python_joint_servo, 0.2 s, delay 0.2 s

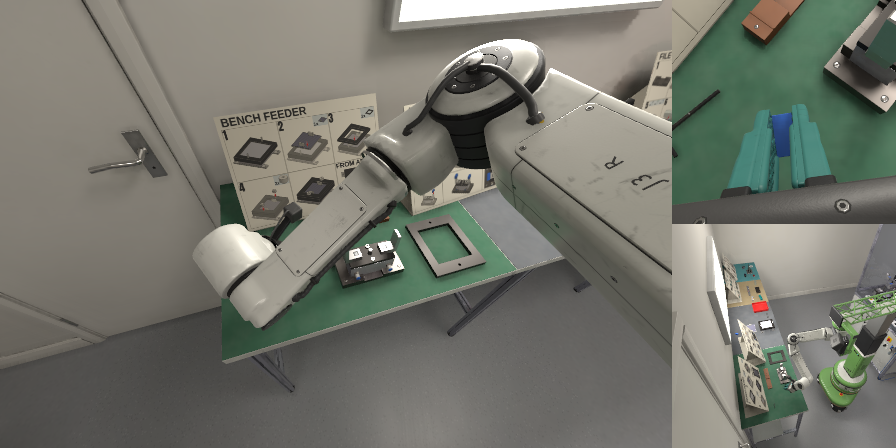R joints 16 92 -124 114 58 -91 -26, 823 133 97, 41 -43 -80, -73 -69 0, 15. Torso joints 510. Base. Head -22 50. Camera 513 167 566, 59 -23 -77, -37 -93 0
arm.servo_j([0.273, 1.601, -2.172, 1.998, 1.011, -1.583, -0.454])
arm.gripper.move(0.015)
torso.move(0.510)
base.move(0.000, 0.000, 0.000)
head.move(-0.377, 0.881)

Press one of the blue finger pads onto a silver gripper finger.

arm.servo_j([0.431, 1.738, -2.175, 2.266, 0.889, -1.520, -0.584])
arm.gripper.move(0.000)
torso.move(0.512)
head.move(-0.379, 0.879)
